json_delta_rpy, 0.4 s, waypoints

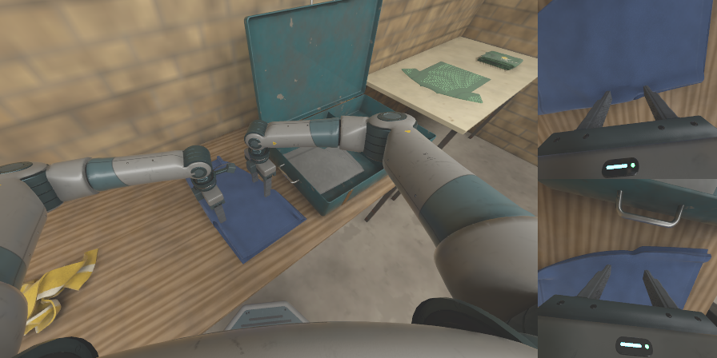R 606 -17 53, 0 0 -100, -87 -50 1, 75. L 511 149 54, 0 0 -100, -87 -50 0, 75. Base. Head -5 52. Camera 131 -6 711, 61 -6 -79, -9 -100 0

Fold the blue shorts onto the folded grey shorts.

{"right": {"position": {"x": 0.0, "y": -0.8, "z": -23.8}, "rotation": {"roll": 0.0, "pitch": -0.2, "yaw": 0.0}}, "left": {"position": {"x": -0.1, "y": -0.8, "z": -21.0}, "rotation": {"roll": 0.0, "pitch": -0.1, "yaw": 0.1}}, "base": {"forward": -0.2, "left": 0.2, "turn_left": 0.0}, "head": {"pan": -0.7, "tilt": -0.2}}
